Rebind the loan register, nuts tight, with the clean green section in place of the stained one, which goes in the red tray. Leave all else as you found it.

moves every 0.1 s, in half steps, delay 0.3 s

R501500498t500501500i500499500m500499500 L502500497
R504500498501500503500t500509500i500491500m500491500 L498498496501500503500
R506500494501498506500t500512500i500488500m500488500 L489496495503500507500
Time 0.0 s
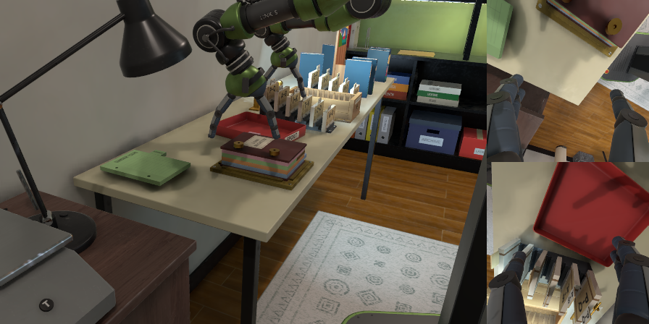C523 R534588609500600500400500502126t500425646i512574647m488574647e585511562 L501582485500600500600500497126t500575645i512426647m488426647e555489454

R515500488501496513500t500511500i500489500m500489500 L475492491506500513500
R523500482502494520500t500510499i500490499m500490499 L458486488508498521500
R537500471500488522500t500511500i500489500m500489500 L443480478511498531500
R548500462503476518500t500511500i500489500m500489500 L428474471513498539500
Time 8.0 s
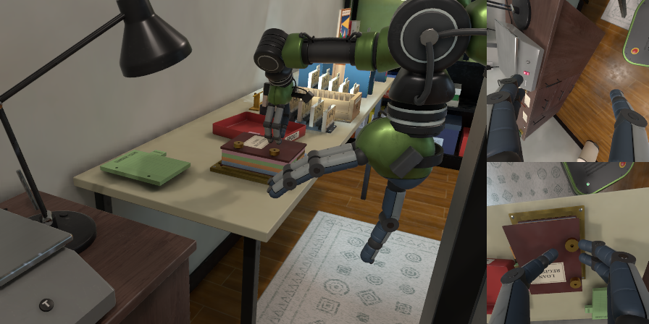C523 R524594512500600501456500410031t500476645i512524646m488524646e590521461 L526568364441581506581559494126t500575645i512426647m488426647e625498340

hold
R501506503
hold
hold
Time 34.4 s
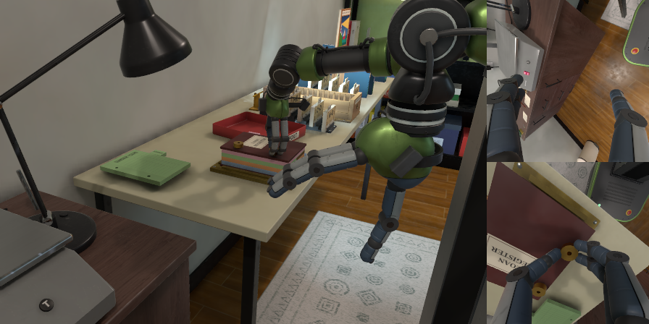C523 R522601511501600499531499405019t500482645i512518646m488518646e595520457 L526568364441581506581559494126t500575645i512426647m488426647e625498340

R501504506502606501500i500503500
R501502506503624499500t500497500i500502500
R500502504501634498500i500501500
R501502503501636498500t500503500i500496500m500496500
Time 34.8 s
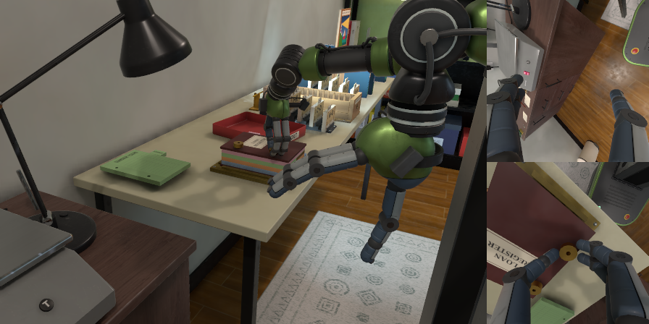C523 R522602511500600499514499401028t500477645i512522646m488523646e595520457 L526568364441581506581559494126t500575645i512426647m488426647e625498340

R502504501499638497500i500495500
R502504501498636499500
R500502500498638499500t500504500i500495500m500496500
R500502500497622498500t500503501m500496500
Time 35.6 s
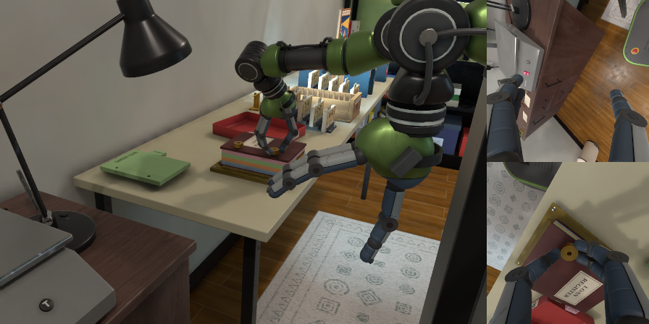C523 R522601511499600501403499477020t500481645i512518647m488519647e577524468 L526568364441581506581559494126t500575645i512426647m488426647e625498340

R498502503499364502500t500508497i500492497m500494498
R498502503499364502500t500508497i500492497m500494498
R498502503499364502500
R498502503500366500500t500507498i500493498
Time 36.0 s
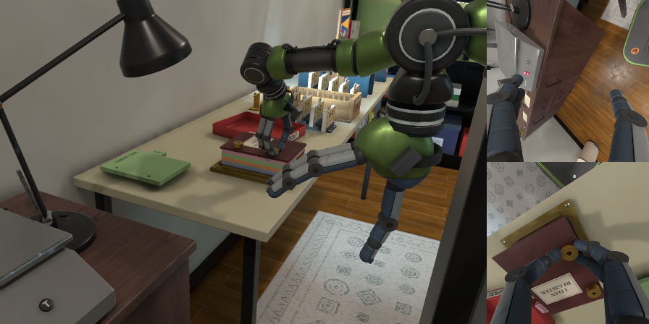C523 R522601511500600500432500427018t500482644i512517646m488517646e582523465 L526568364441581506581559494126t500575645i512426647m488426647e625498340

R499504502499374502500t500502499i500498499m500498499
R499504502499386502500t500499500i500501500m500501500
R500502504501420503500t500498500i500502500m500502500
R500504504501486503500t500497500i500504500m500504500
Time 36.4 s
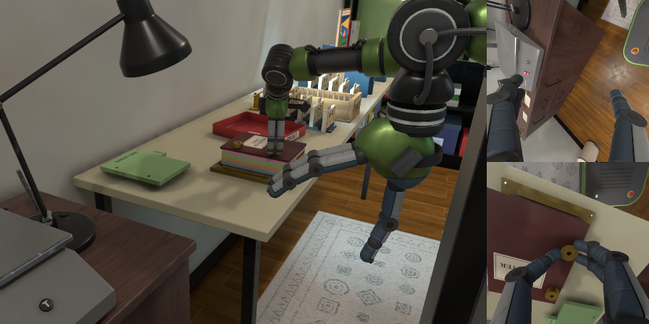C523 R522601511501600499507499400018t500482644i512517646m488517646e593521459 L526568364441581506581559494126t500575645i512426647m488426647e625498340

R502504504501548503500t500496500i500504500m500504500
R502504504499594502500t500497500
R501502506500618500500i500503500m500503500
R500502507501632498500t500498501i500503500
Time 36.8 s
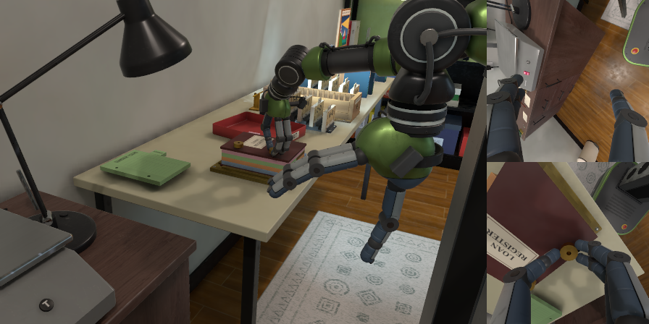C523 R522601511500600499536499407025t500479644i512520646m488520646e596519455 L526568364441581506581559494126t500575645i512426647m488426647e625498340

R500502504501636498500i500499500m500501501
R501502503501638498500t500503501i500495500m500497501
R500504500499638497500i500495500
R500504500497638498500t500505500i500495500m500495500
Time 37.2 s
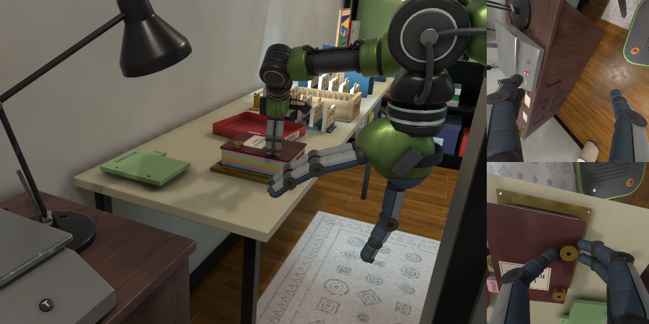C523 R522601512499600499473499404030t500476645i512523646m488523646e592521460 L526568364441581506581559494126t500575645i512426647m488426647e625498340

R500504500497636498500t500505500i500496500m500495500
R502502501497608498500t500503499i500497499m500497499
R502502501498562496500t500507497i500495498m500495498
R499502502498524499500t500510496i500491497m500492497
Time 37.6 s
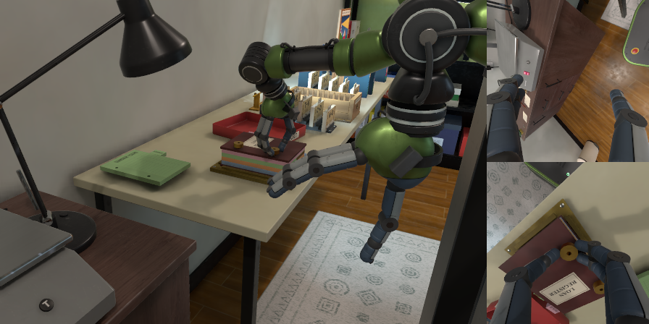C523 R522601511499600500410499456022t500480645i512518647m488519647e580523466 L526568364441581506581559494126t500575645i512426647m488426647e625498340

R499502502t500508497i500493498m500493498
Rt500506498m500494498
hold
R499502502498472499500
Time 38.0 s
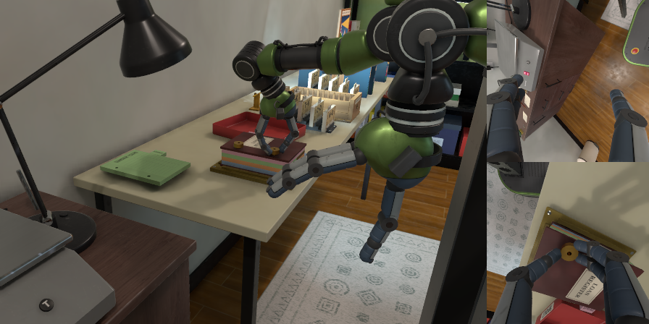C523 R523601511500600500400500492018t500483645i512517646m488517646e575524469 L526568364441581506581559494126t500575645i512426647m488426647e625498340

R498502503500428500500
R498502503499388502500
R500502504499370502500
R500502504500364500500
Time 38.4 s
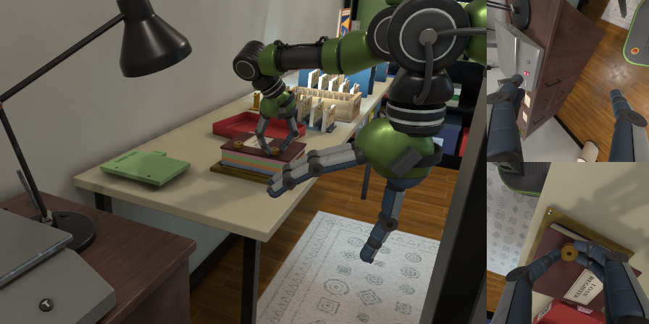C523 R522601511500600500403500476018t500482645i512517646m488517646e576524468 L526568364441581505581559494126t500575645i512426647m488426647e625498340

R498502506500364500500t500508498i500493498
R497502505502362501500t500509497i500492497m500494498
R498504503501364503500t500510497m500493498
R498504503501370503500t500504499i500496499m500497499
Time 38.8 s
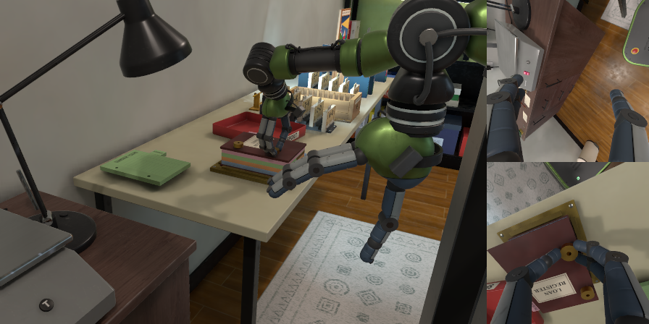C523 R522601511500600499441499419018t500482645i512517646m488517646e583523465 L526568364441581506581559494126t500575645i512426647m488426647e625498340

R498504503499382502500t500499500i500501500m500501500
R500504504500400500500t500498500i500502500m500502500
R500504504500460500500t500497500i500503500m500503500
R502504504500526500500t500496500i500504500m500504500
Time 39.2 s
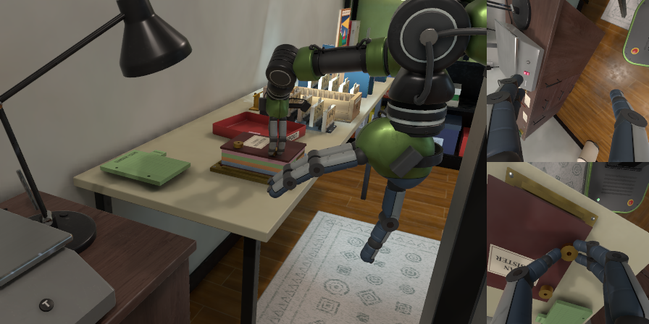C523 R522601511500600499518499402018t500482645i512517646m488517646e594520458 L526568364441581506581559494126t500575645i512426647m488426647e625498340

R502502504500580500500t500495500i500506500m500506500
R503502507502610501500
R500502507503626499500t500497500i500503500
R501502506501634498500
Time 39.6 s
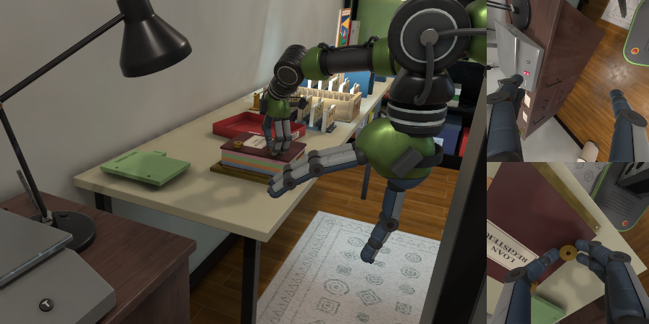C523 R522601511500600499535499406025t500478645i512520646m488520646e596519454 L526568364441581506581559494126t500575645i512426647m488426647e625498340

R501502503501636498500t500504500i500495500m500496500
R502504501499638497500
R500504500499638497500
R500504500498638499500t500504500i500495500m500496500
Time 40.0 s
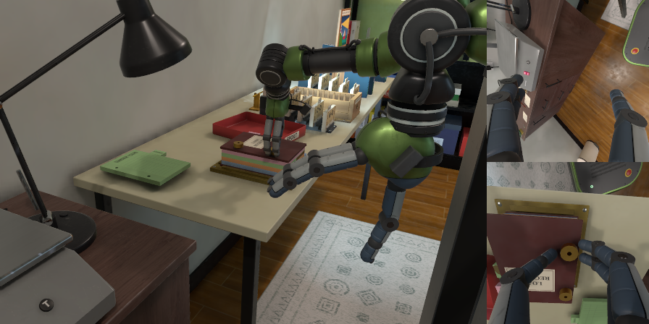C523 R522601511499600500452499412031t500476645i512523646m488524646e587522463 L526568364441581506581559494126t500575645i512426647m488426647e625498340

R500502500497608498500t500504500m500496500
R501502503497526498500
R500504504498440499500i500498499m500499499
R498504506500386500500t500505498i500495498m500497499
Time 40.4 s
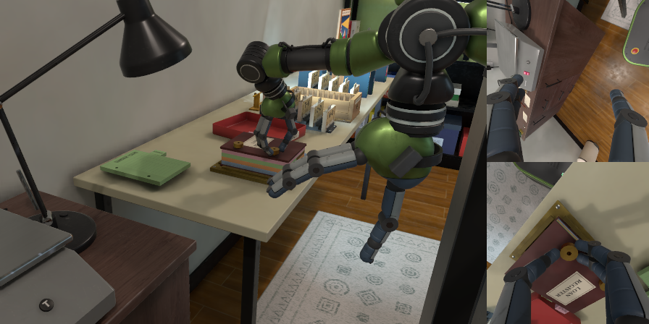C523 R522601511499600501406499467022t500480645i512518647m488519646e579523467 L526568364441581506581559494126t500575645i512426647m488426647e625498340

R500504504500368500500t500506497i500494497m500496498
R500502504500364500500i500494498
R498502503500364500500t500506498i500493498m500496499
R498502503499364502500t500507498m500495499
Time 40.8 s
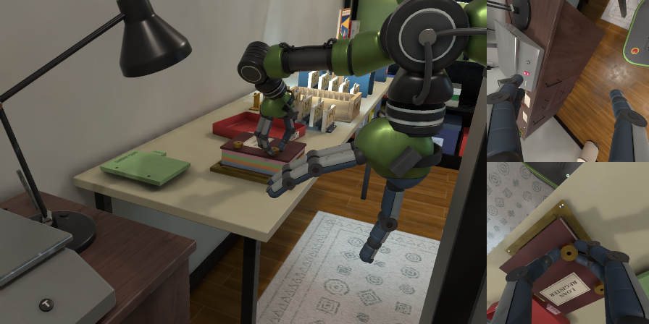C523 R522601511500600500421500439019t500482645i512518646m488518646e580523466 L526568364441581506581559494126t500575645i512426647m488426647e625498340

R498502503499366502500t500505498i500495498m500497499
R498504503499378502500t500501500i500499500m500499500
R499504502499388502500t500499500i500501500m500501500
R500504504501432503500t500497500i500503500m500503500
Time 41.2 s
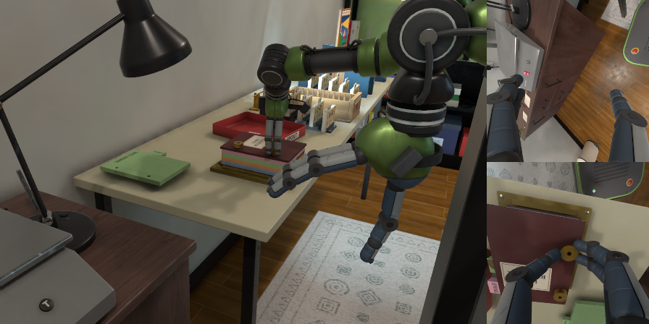C523 R522601511501600499491499400018t500482645i512517646m488517646e591521461 L526568364441581506581559494126t500575645i512426647m488426647e625498340

R500504504501500503500t500497500i500504500m500504500
R501504506502560501500t500497500i500504500m500505500
R501502506500602500500m500503500
R503502507501622498500t500498500i500503500
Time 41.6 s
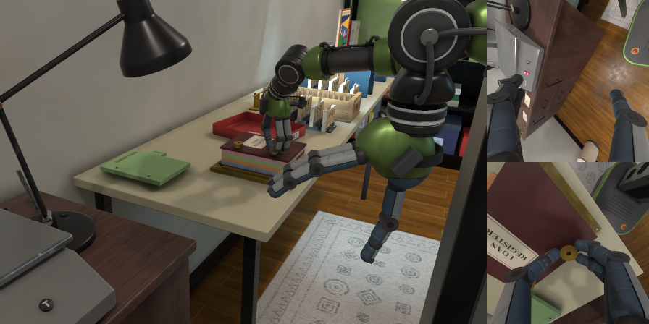C523 R522601511500600499547499412022t500480645i512519646m488519646e596519454 L526568364441581506581559494126t500575645i512426647m488426647e625498340

R501502506501632498500t500498500m500501500
R502502504501636498500t500501501i500498500m500499501
R501502503501638498500t500503501i500495500m500497501
R500504500499638497500
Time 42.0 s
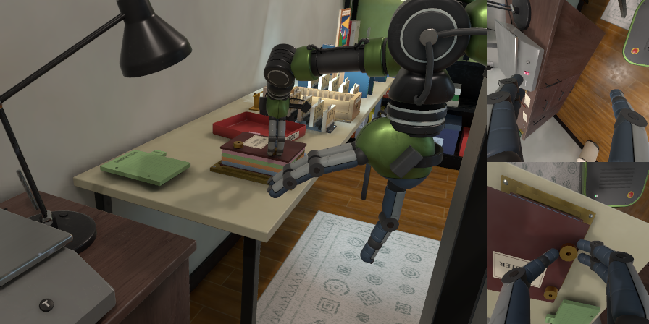C523 R522601511500600499489499401028t500477645i512523646m488522646e593520459 L526568364441581506581559494126t500575645i512426647m488426647e625498340

R500504500498638496500t500505500i500495500m500495500
R500504500497630498500t500502500i500499500m500499500
R501502503497562498500t500506498i500497499m500496499
R500502504498472499500t500509497i500494498m500493498
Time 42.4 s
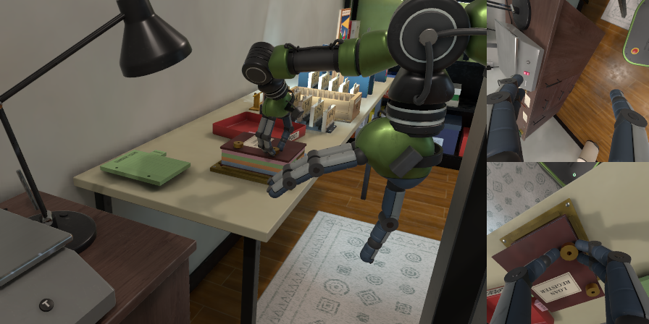C523 R522601511499600501419499441023t500479646i512519646m488520647e583523465 L526568364441581506581559494126t500575645i512426647m488426647e625498340

R500502504498402499500t500510496i500492497m500492497
R498502503500372500500t500507497i500493498m500495498
R498502503500364500500t500508497m500495498
R498502503500364500500i500493498
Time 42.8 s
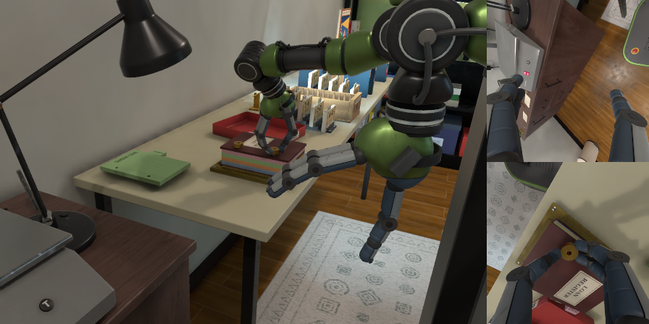C523 R522601511500600500407500463018t500482645i512518646m488517646e577524468 L526568364441581506581559494126t500575645i512426647m488426647e625498340

R498502503499364502500t500509497i500492498m500494498
R498502503499364502500i500493498
R498502503499372502500t500503499i500497499m500498499
R499504502499384502500t500499500i500501500m500501500
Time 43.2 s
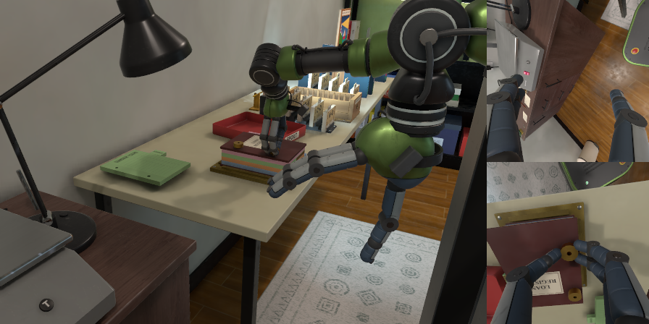C523 R522601511501600499463500407018t500483645i512517646m488517646e587522463 L526568364441581506581559494126t500575645i512426647m488426647e625498340

R501504503501410503500t500498500i500502500m500502500
R501504503501474503500t500497500i500503500m500503500
R502502504500538500500t500496500i500504500m500505500
R501502506500588500500t500495500i500505500m500506500
